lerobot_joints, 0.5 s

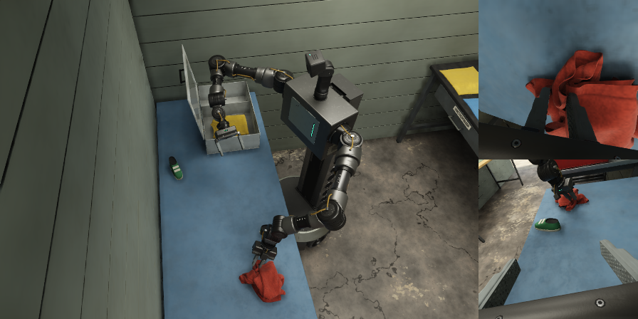R joints 89 58 -99 122 -22 12 77, 479 -124 292, 14 87 -47, 99 -16 1, 109. L joints 86 41 -118 84 -42 -25 -2, 656 382 59, 49 13 -86, -67 68 -29, 24. Torso joints 744. Base. Camera 1086 885 1772, -33 -51 -80, -84 54 0
{"right_j1.pos": 89.3, "right_j2.pos": 57.6, "right_j3.pos": -98.6, "right_j4.pos": 122.3, "right_j5.pos": -22.4, "right_j6.pos": 11.6, "right_j7.pos": 77.2, "right_grip.pos": 99, "left_j1.pos": 85.8, "left_j2.pos": 40.8, "left_j3.pos": -118.3, "left_j4.pos": 83.8, "left_j5.pos": -41.5, "left_j6.pos": -25.5, "left_j7.pos": -1.5, "left_grip.pos": 21, "t1.pos": 744.4, "forward.pos": 0.0, "left.pos": 0.0, "turn_left.pos": 0.0}

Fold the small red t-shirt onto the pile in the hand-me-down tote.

{"right_j1.pos": 89.3, "right_j2.pos": 57.6, "right_j3.pos": -98.6, "right_j4.pos": 122.3, "right_j5.pos": -22.4, "right_j6.pos": 11.6, "right_j7.pos": 77.2, "right_grip.pos": 99, "left_j1.pos": 85.9, "left_j2.pos": 40.8, "left_j3.pos": -118.3, "left_j4.pos": 83.7, "left_j5.pos": -41.6, "left_j6.pos": -25.4, "left_j7.pos": -1.5, "left_grip.pos": 8, "t1.pos": 744.4, "forward.pos": 0.0, "left.pos": 0.0, "turn_left.pos": 0.0}
